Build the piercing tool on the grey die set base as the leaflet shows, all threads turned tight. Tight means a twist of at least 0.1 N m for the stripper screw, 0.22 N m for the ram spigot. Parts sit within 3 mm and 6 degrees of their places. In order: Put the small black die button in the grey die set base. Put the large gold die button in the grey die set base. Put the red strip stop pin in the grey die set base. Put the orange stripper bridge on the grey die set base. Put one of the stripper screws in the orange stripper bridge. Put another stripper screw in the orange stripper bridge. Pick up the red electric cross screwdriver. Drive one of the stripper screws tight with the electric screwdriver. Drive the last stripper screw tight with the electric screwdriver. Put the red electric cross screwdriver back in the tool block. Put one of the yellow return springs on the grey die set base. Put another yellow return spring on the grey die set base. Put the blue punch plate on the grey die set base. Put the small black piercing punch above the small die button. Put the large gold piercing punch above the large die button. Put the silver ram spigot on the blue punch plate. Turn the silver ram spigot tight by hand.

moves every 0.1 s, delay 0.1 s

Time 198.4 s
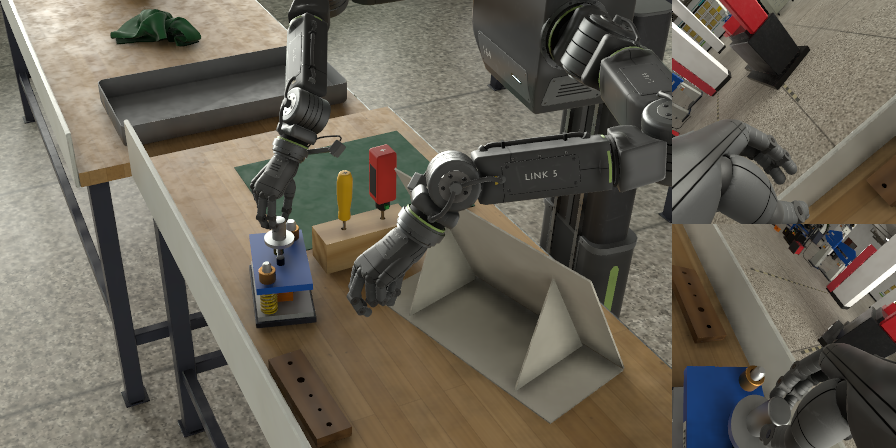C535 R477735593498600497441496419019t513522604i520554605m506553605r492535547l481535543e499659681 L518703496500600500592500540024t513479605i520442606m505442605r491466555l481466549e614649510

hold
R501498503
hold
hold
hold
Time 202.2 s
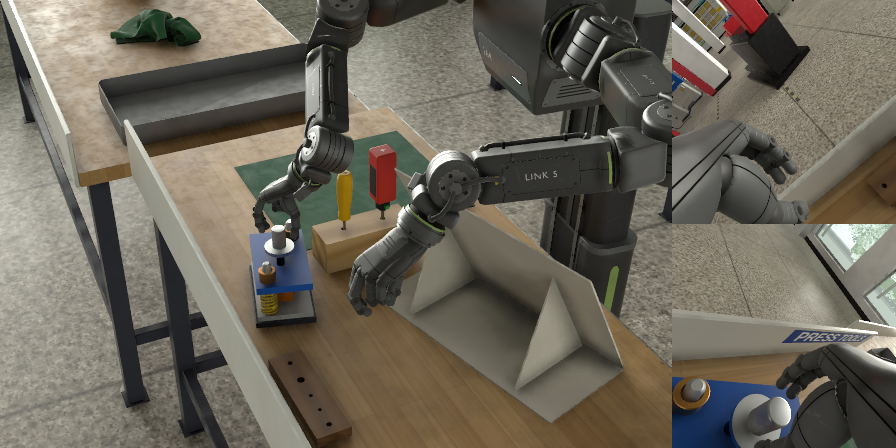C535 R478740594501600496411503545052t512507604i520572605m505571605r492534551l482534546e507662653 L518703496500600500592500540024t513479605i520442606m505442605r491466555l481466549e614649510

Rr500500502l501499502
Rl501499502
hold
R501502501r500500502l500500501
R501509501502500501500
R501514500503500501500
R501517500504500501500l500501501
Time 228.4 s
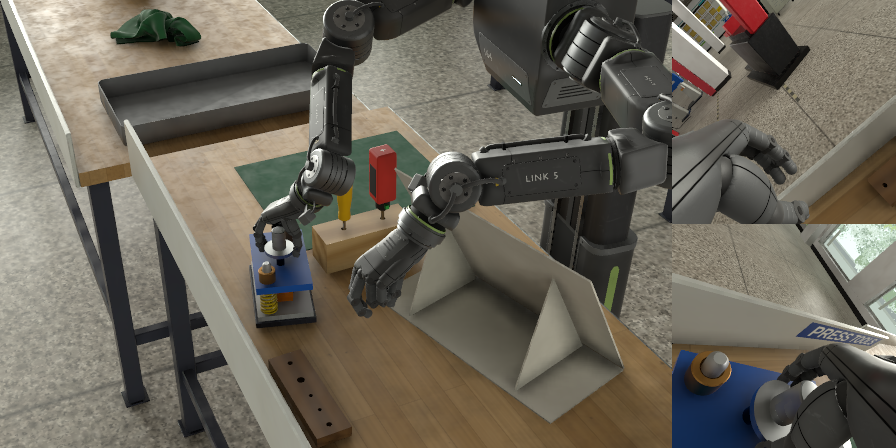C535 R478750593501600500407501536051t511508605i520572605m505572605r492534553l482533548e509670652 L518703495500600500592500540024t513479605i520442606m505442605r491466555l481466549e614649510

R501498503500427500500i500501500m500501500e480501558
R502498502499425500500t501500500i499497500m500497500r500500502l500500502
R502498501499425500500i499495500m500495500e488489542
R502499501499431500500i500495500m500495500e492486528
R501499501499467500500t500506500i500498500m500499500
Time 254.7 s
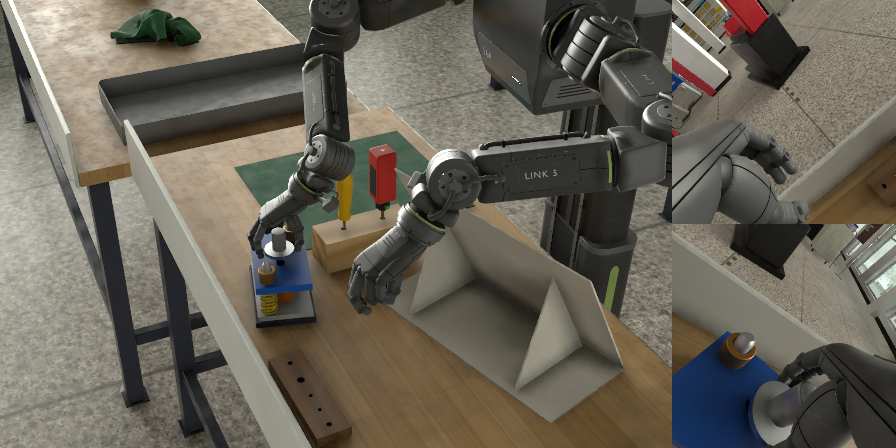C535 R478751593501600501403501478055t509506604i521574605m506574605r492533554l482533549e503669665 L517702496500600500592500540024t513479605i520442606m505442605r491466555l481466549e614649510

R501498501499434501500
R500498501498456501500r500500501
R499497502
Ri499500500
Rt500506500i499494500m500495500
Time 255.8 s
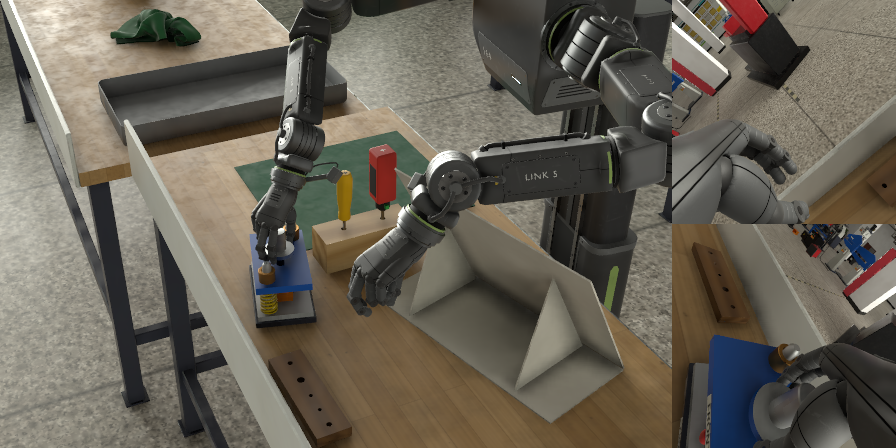C535 R478750593500600501448500415048t512510604i520570605m505570605r492533554l482533549e500665675 L518703496500600500592500540024t513479605i520442606m505442605r491466555l481466549e614649510

R501500501500515500500t502522496i499488499m500488498l501501498
R501499501500526500500r500500498
R501499501499533500500r500500498l500500498
R500499502499535501500r500500498l500500498
R500499502499533501500t509519497i498490499m500489498r500500498e505514489
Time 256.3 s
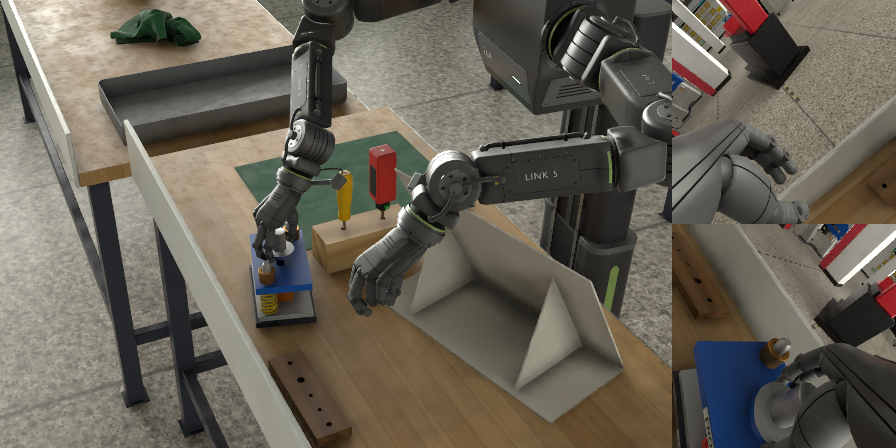C535 R478750593501600501428501431046t507511604i521568605m506570605r492533551l483533546e501668676 L518703496500600500592500540024t513479605i520442606m505442605r491466555l481466549e614649510

R501499501500527501500t512516498i497492499m499492498r500500498l500500498
R501499501500518500500t515512499i497494499m499494499r500501498l500501498
Rt514509500i496495499m499495499
Rt513508501i497496500m499496500
Ri497494500m499495500r499501499l500501500
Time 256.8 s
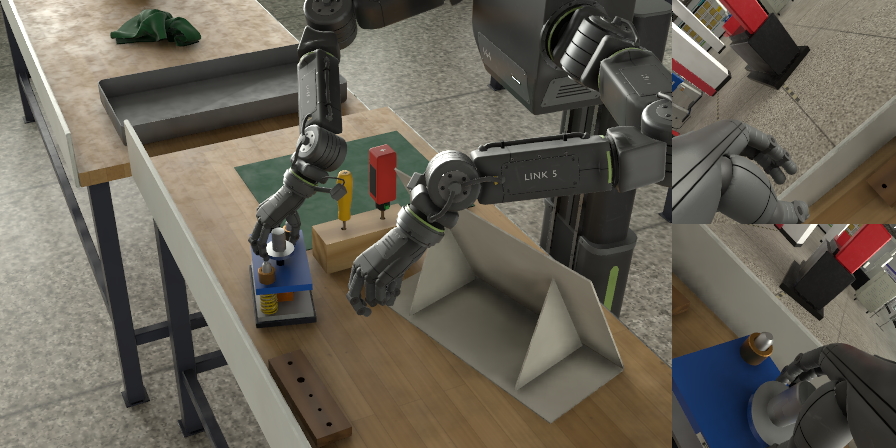C535 R477750594500600500411500453047t505510604i520569605m506569605r492534548l482534543e502672673 L517703496500600500592500540024t513479605i520442606m505442605r491466555l481466549e614649510

Rt514513499i498492499m499494499
Rt512512499i499492499
Rt505504500i500497500m500498500
Rt500499500i500501500m501501500r501499501l500499500
Rt500499500i500502500m501502500
Rt501498500i500502500m500503500
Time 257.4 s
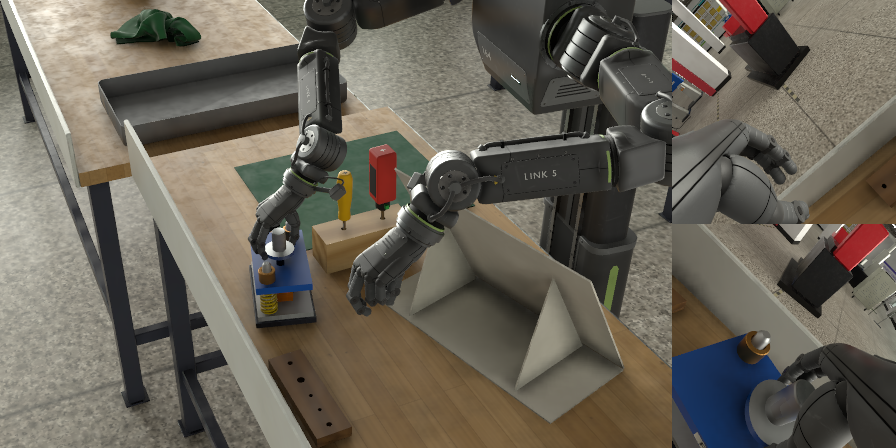C535 R477750594500600500411500455047t505510604i520570605m505569605r492535548l482535543e502672673 L517703496500600500592500540024t513479605i520442606m505442605r491466555l481466549e614649510

Rt501498500i500503500m500503500
Rt502494500i500505500m500505500l500500501
Rt504495501i500504500r500500502l501499502
Rt505497501i500501500m500502500r499501504l501499504
Rt505499500r499500504l500499503
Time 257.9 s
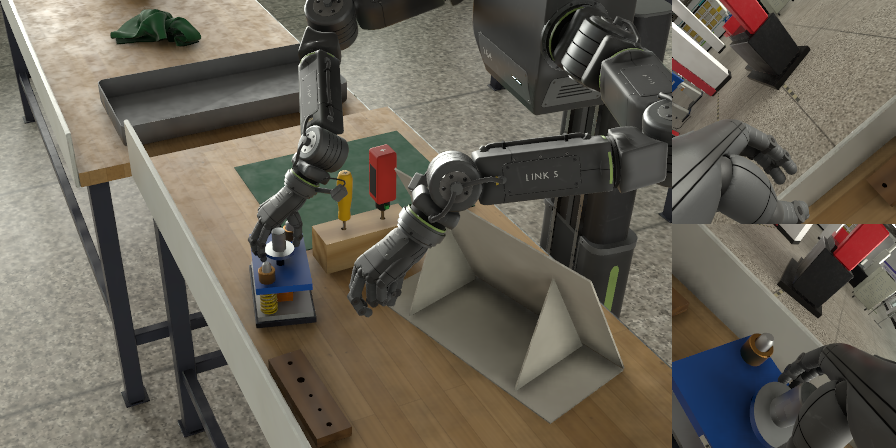C535 R478750593500600500411500455059t507504604i520576605m505575605r492534549l482534544e502672672 L518703495500600500592500540024t513479605i520442606m505442605r491466555l481466549e614649510

Rr500499503
Rt502500500r500499502l500500501
Rr500500502l500500501
Rt501500500l500500501
Rl500500501
Rr500500501l500500501
Rl500500501
Rt500502500i500499500l501500502
R500497501t501507501i500496501m500497500l501500501
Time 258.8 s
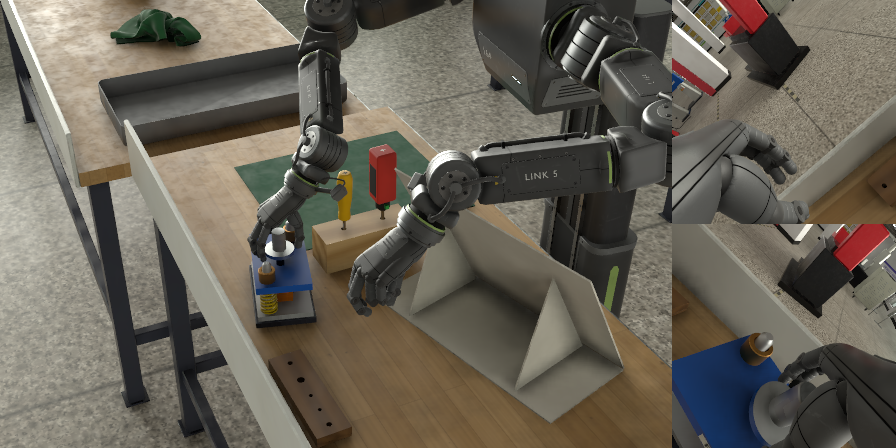C535 R478750593500600500411500454060t512503604i520575605m505576605r492533555l482533549e502672672 L518703496500600500592500540024t513479605i520442606m505442605r491466555l481466549e614649510

Rt500503500i500498500m500498500
Rt500505500i500495500m500495500
Rm500495500
Rt500499500i500495500m500495500
Rt500505500i500498500m500499500
R501499502t501514499i500495500m500496499r500501498l500500498
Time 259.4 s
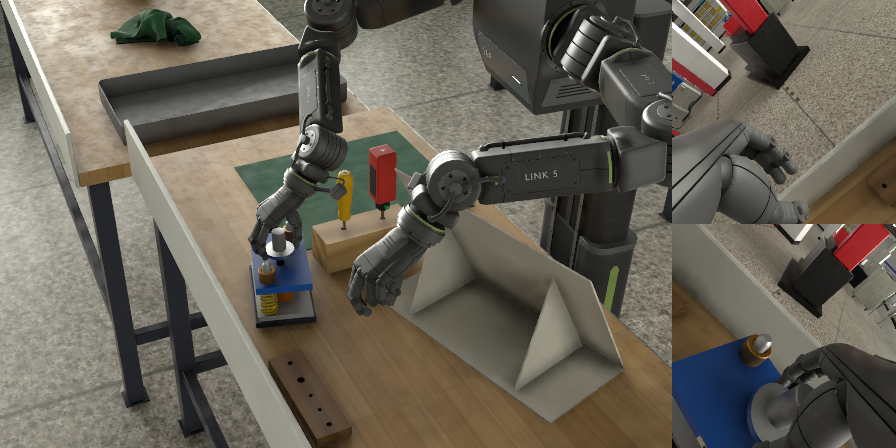C535 R477750593500600500411500454050t513507605i520570605m505570605r492533555l482533550e502672672 L517703496500600500592500540024t513479605i520442606m505442605r491466555l481466549e614649510

Rt501522497i499491499m500492498r500500497
Rt501522496i499490499m500491498l500500498
R501499501500505501500t501522496i499488499m500489498r500500498l501500498
R500499501500515501500r500500498
R500499501500526500500r500500498l500500498e506506482
R501499501500533500500r500500498l500500498
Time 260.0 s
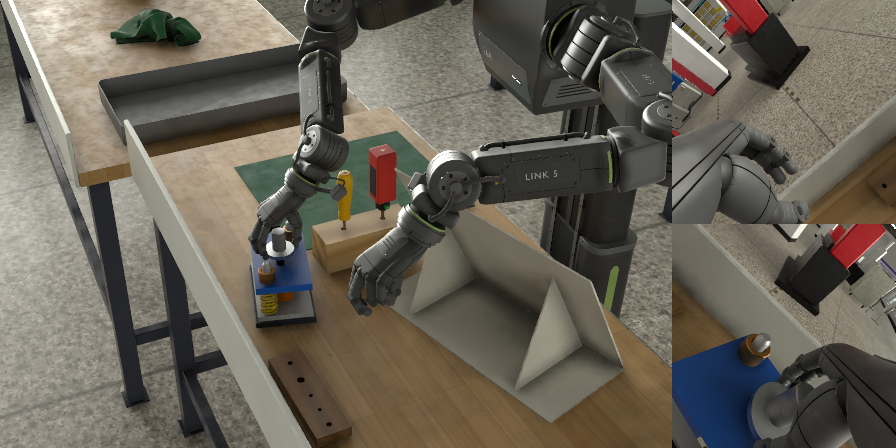C535 R478750593500600500409500459047t512510604i520569605m505570605r492534552l483533547e503673672 L518703496500600500592500540024t513479605i520442606m505442605r491466555l481466549e614649510

R500499502500536500500t506520497i498490499r500500498
R501499502500535501500t509518498i498492499m499492499r500500498l500501498e510508473
R501499502500530500500t512515499i498493499m499493499r500501498
R501498501500520500500t514512499i498495499m499495499
Rt514509500m499496499l500501499
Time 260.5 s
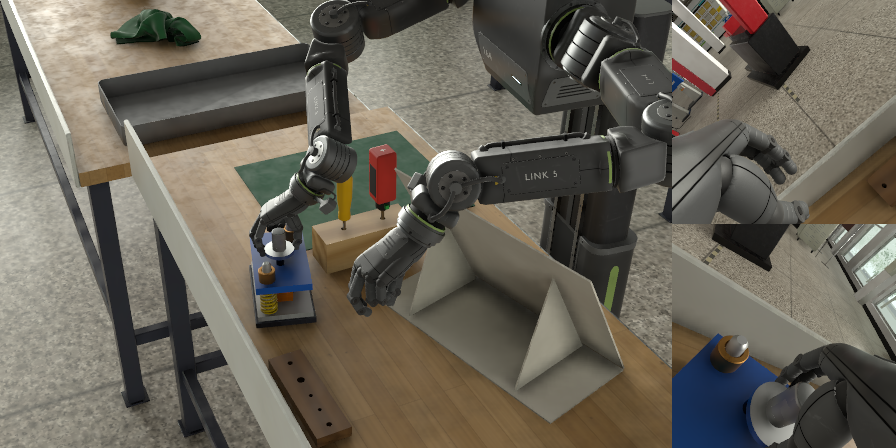C535 R477750593500600500400500497046t504511604i521569605m506569605r492533549l482534544e506676664 L518703496500600500592500540024t513479605i520442606m505442605r491466555l481466549e614649510

Rt513508500i498496500m500499500r499501499
Rt512507500
Ri498495500m500499500
Rt510507501i499495500r500501500
Rt504503501i500498500m500499500r500500501
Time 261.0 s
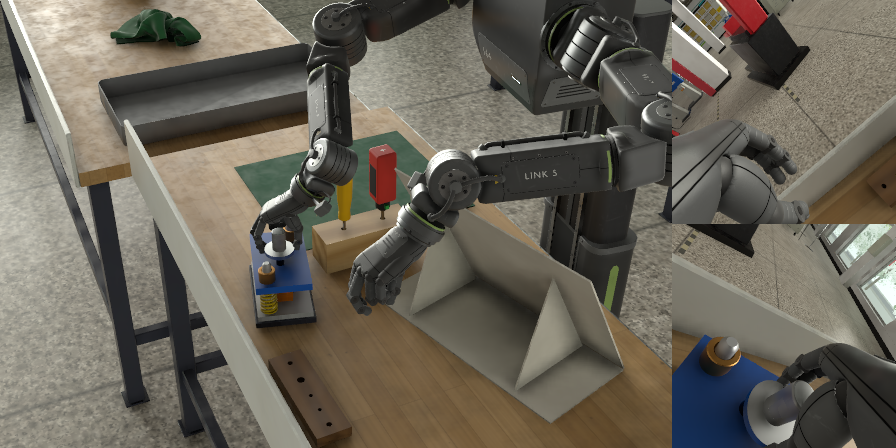C535 R478750594500600500401500510046t505510604i520569605m505568605r491535547l482535543e506676662 L517702496500600500592500540024t513479605i520442606m505442605r491466555l481466549e614649510

R501499499t499500500i501500500m501500500r500499500
Rt497500499i501501500m500501500e500496496
Rt498499499i500502500m500502500
Rt499498500i500503500m500502500
Rt500495500i500505500m500505500r500500501l500500501
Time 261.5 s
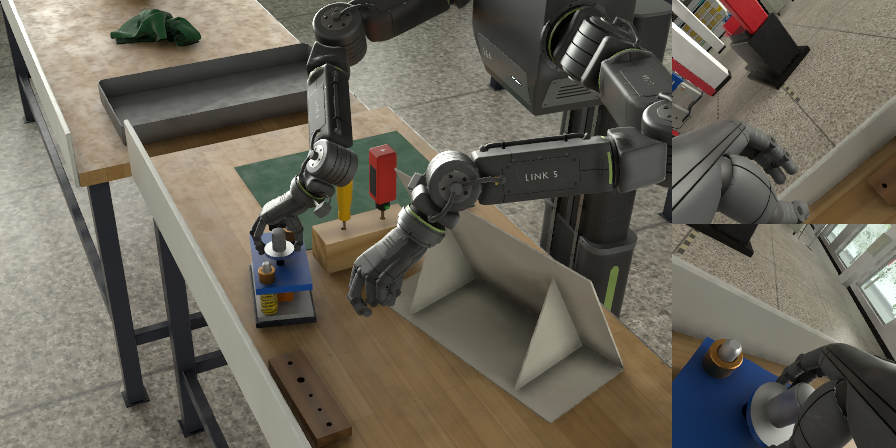C535 R478750593500600500401500511050t505508604i520571605m505571605r491534548l482535543e506675661 L518703496500600500592500540024t513479605i520442606m505442605r491466555l481466549e614649510

Rt504495501i500503500m501505500r500499502l500499503
Rt506497501m501503500r500500505
Rr500500504l501499504
Rt504500500r500500502l500500503
Rr500500502
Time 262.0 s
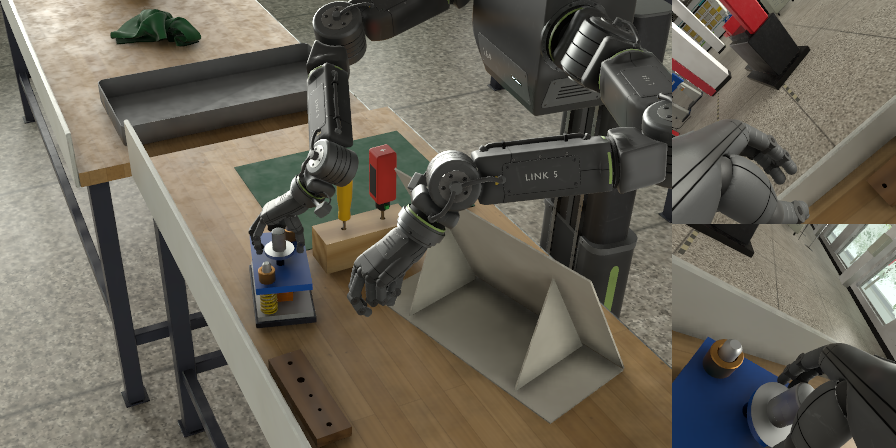C535 R478750593500600500401500510060t510503605i520575606m506576605r492534552l482534546e506675661 L518703496500600500592500540024t513479605i520442606m505442605r491466555l481466549e614649510

Rl500500501
Rr500500502l500500501
Rr500500502
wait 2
R500499501500484500500t501503500i500499500m500499500l501499501
R500499501500467500500t501509500i500497500m500496499r500500499l501499500
R500499502500454500500t500502500i499500500m500499500r500500501l501499501
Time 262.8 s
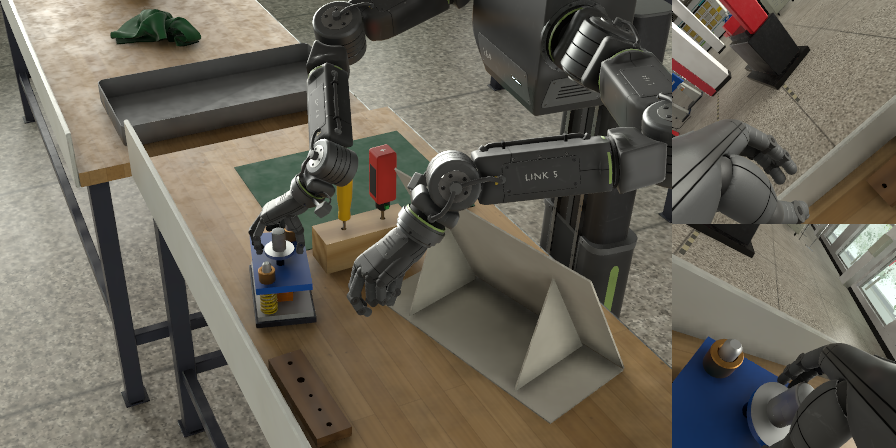C535 R478750593500600500400500508059t512504604i520575605m506575605r492534555l482534549e506675661 L518703496500600500592500540024t513479605i520442606m505442605r491466555l481466549e614649510

R501499502499452500500t500511500i499494500m500494500r500500499l500500499e488486530
R501499503499464501500t499498500i500499500m500499500r500500501l500500501
hold
Rt499497500m500502500
R501499501500497500500t500502500i500498500m500497500
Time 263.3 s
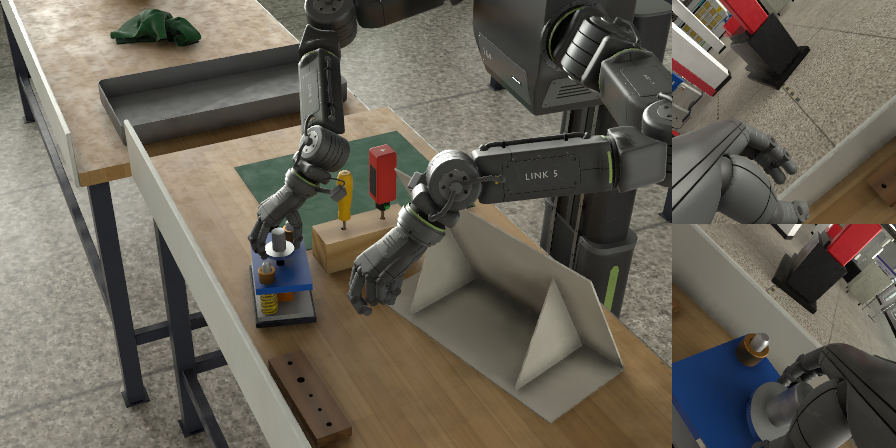C535 R477750593499600500410500457052t513507605i520572606m506572605r492533556l482533550e502671671 L518702496500600500592500540024t513479605i520442606m505442605r491466555l481466549e614649510

Rt500504500i500496500m500495500
Ri500496500
Rt500501500i500500499m500499500
Rt500512499i500495500m500495499r500500498l500500499
Rt501523496i499489499m500489498l500500498
R501499501500502500500t502530493i499485498m499485496r500500497l501500498
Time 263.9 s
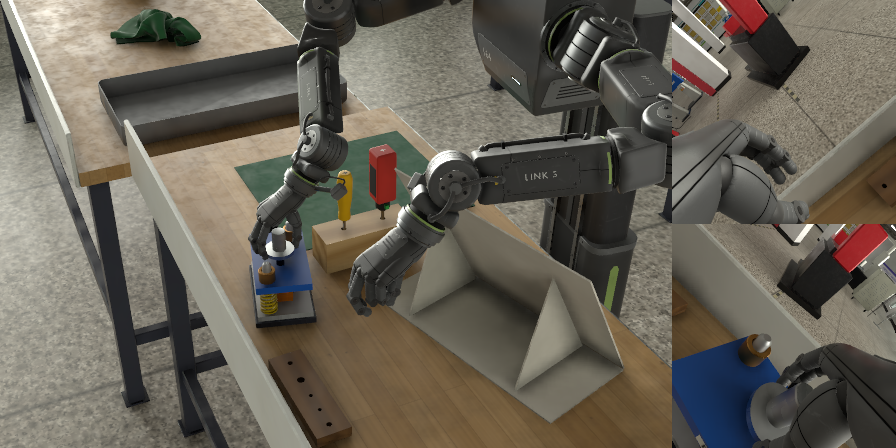C535 R477750593500600500411500454048t513509605i520570605m506570605r492533555l482533550e502670672 L517703496500600500592500540024t513479605i520442606m505442605r491466555l481466549e614649510

R501499501500511500500l501500498
R501499501500522500500t502530493i499483498m500482496r500500498l501500498
R501499501500531500500m500483497r500500498
R501499501500535500500t505527494i498485498m500485497r500500498l500500498
R501499502500536500500t508521497i497489499m499488498r500500498l500500498e511510474
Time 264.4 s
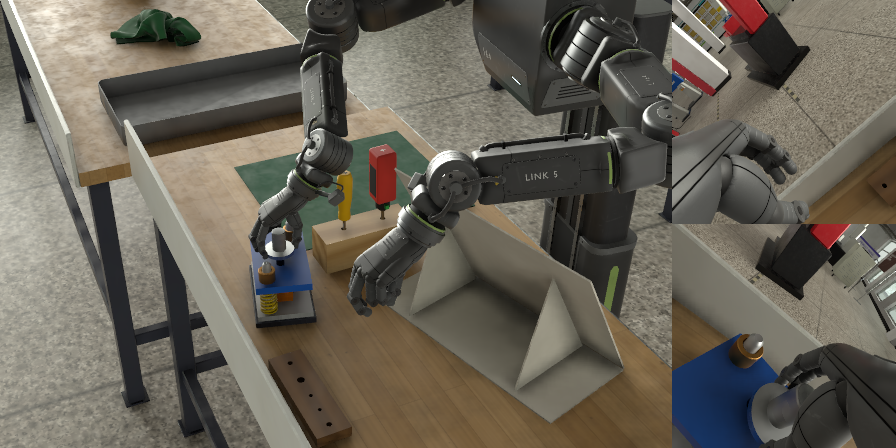C535 R478750593500600500403500475045t507511604i522568605m506569605r492533552l483533547e503672669 L518703496500600500592500540024t513479605i520442606m505442605r491466555l481466549e614649510

R501499502500533500500t513516498i497493499m499491498r500500498
R501499502500524500500t515511500i497495500m499493499r500500498l500500498
R502499501500515500500t514508500i497496499m499495499r500501498l500501498
R502499500500507500500t513506500l500501499
Rt513508500i498494499m499496499r500501500l500501500
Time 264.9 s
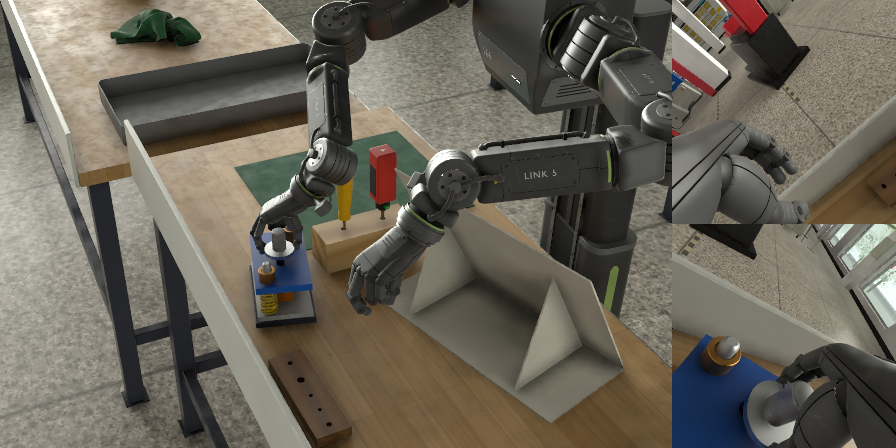C535 R477750594500600500400500509045t505511604i520569605m506568605r492534549l482534544e506675662 L517702496500600500592500540024t513479605i520442606m505442605r491466555l481466549e614649510

Rt515513499i498491499m499494498r500501500
Rt517521497i498488499m499491498l500501500
Rt509510500i499494500m500495500
Rt500499500i501500500m501500500r500499500l500499500
Rt500498500i500501500m501501500l500499500
Rt501498500i500502500m500502500
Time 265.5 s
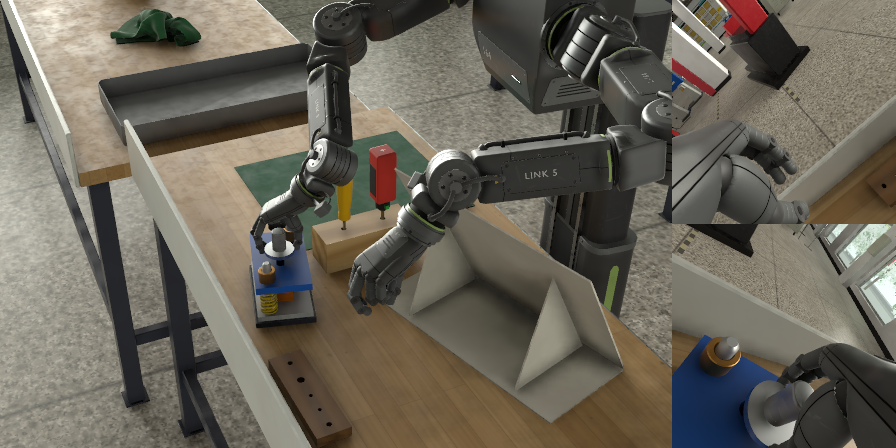C535 R477750594500600500401500511047t504510603i520570605m505568605r492534549l482534544e507676661 L518703496500600500592500540024t513479605i520442606m505442605r491466555l481466549e614649510

Rt502498500i500502500m500502500
Rt501497500i500503500m500502500
Rt503495501i500505500m501505500r500500502l500500501
Rt505496501i500503500m501505500r500501504l500500503
Rt506498501
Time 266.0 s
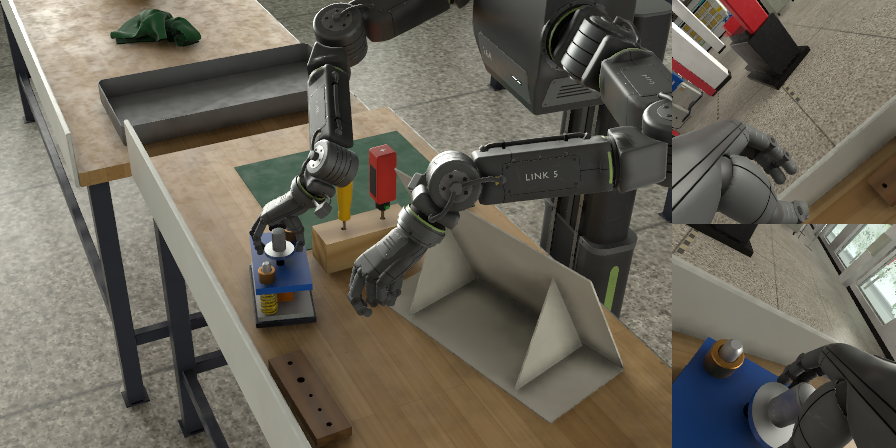C535 R478750593500600500401500511058t506504604i520575605m505574605r492534550l482534544e507676661 L518703496500600500592500540024t513479605i520442606m505442605r491466555l481466549e614649510

Rm500501500r500499503l501498503
R500494502t503500500r500499503l501499503e498493499
R500484502m500499500l500500501e496484498
R500470501l500500501e493469497
R501457501l500500501e492452496
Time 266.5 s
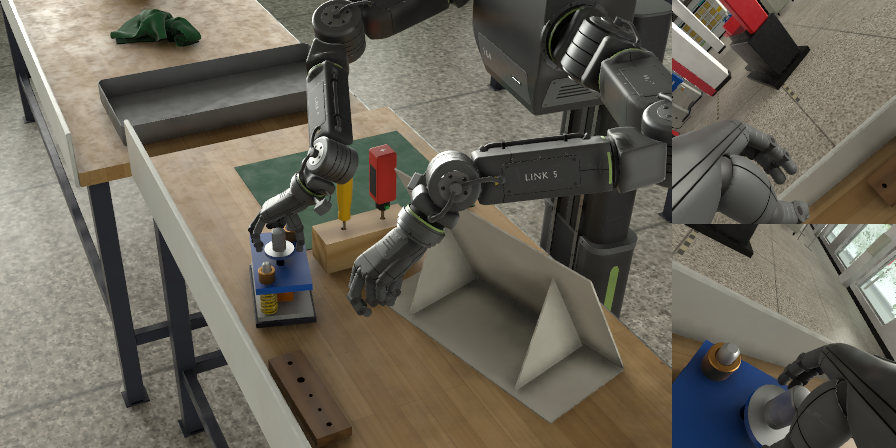C535 R478748593500600500401500511060t512503605i520575605m506576605r492533555l482533548e506674661 L517703496500600500592500540024t513479605i520442606m505442605r491466555l481466549e614649510

R504447504500497500500e490444502
R508441508500492500500l500500501e491437509 Le498504499
R513445514500486500500r500500501e492439519 Le497501500
R518453519500481500500e493448527
R521463522501478499500e494460533
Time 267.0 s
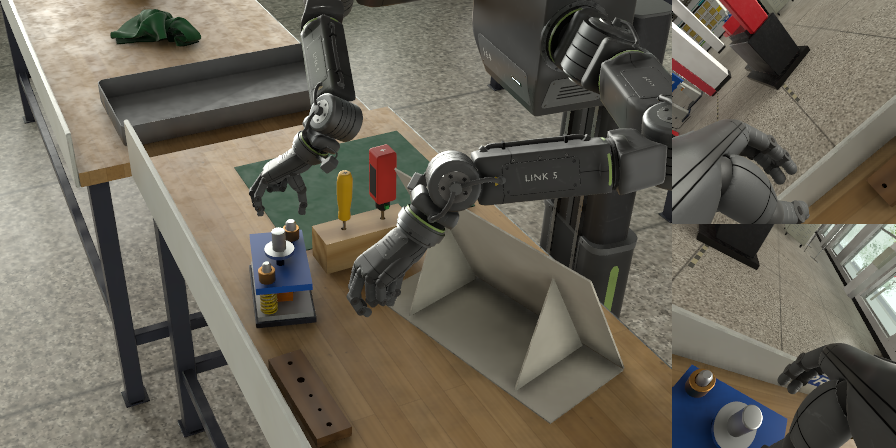C535 R480727595499600500400499502059t512503605i520575605m506575605r492533555l482533550e502653663 L518703496500600500592500540024t513479605i520442606m505442605r491466555l481466549e614650510

R522470522501476499500e495470536
R521476521501477499500e497476534
R519482519500479499500
R517489516500482500500
R513497512500486500500e498499520
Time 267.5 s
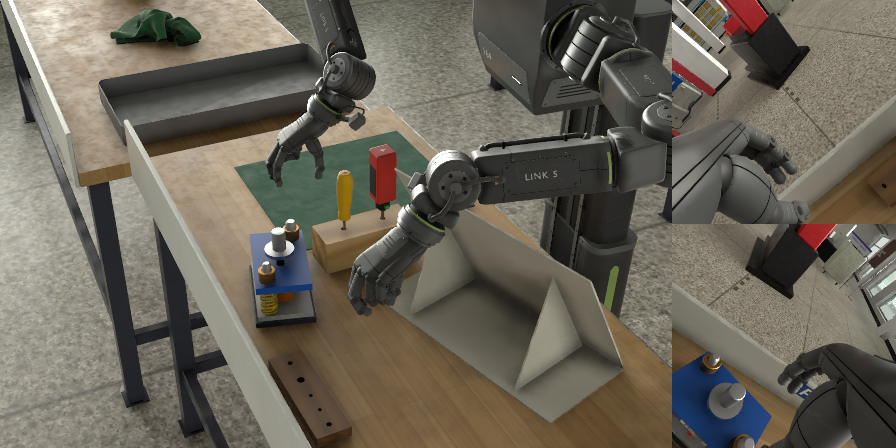C535 R487717603500600500404500472059t512503605i520575605m506575605r492533556l482533550e500640676 L518703496500600500592500540024t513479605i520442606m505442605r491466555l481466549e614650510

R510501509500490500500e498505513
Re498506509
hold
hold
hold
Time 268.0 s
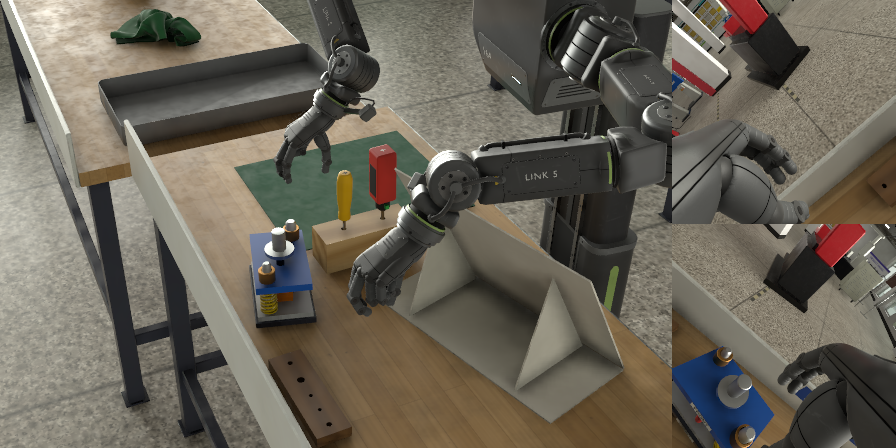C535 R490717605500600500408500461059t512503605i520575605m506575605r492533556l482533550e500640682 L517703496500600500592500540024t513479605i520442606m505442605r491466555l481466549e614649510

hold
hold
hold
hold
hold
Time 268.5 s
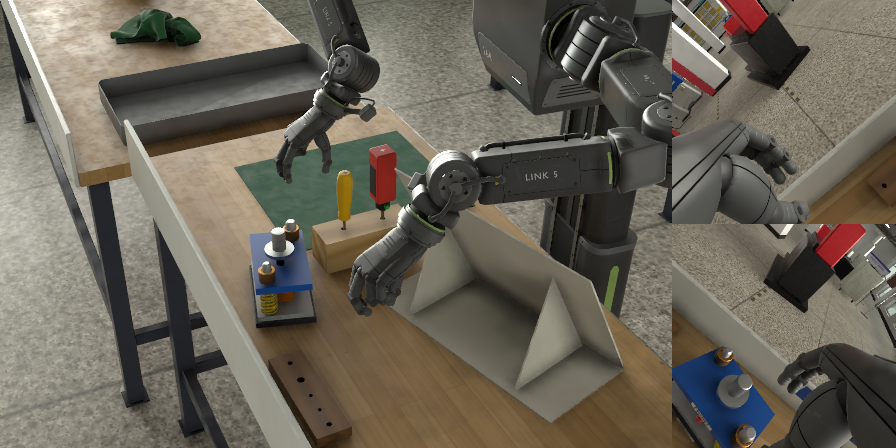C535 R490717605500600500408500461059t512503605i520575605m506575605r492533556l482533550e500640682 L518703496500600500592500540024t513479605i520442606m505442605r491466555l481466549e614649510

hold
hold
hold
hold
hold
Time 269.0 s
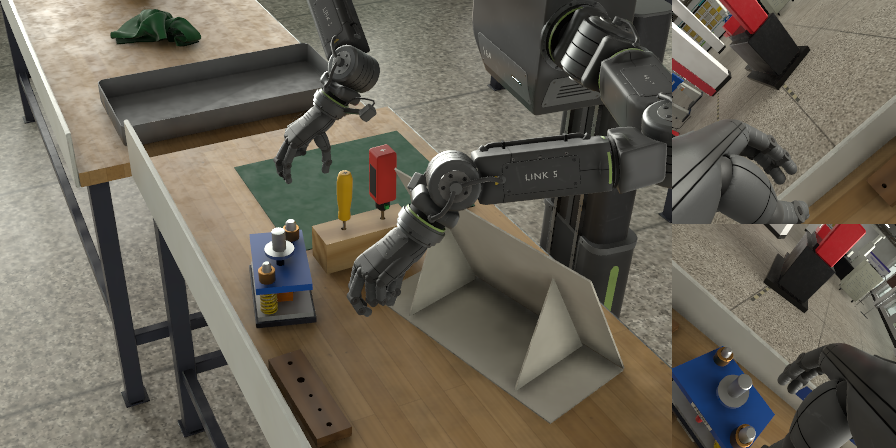C535 R490717605500600500408500461059t512503605i520575605m506575605r492533556l482533550e500640682 L518703496500600500592500540024t513479605i520442606m505442605r491466555l481466549e614649510

done
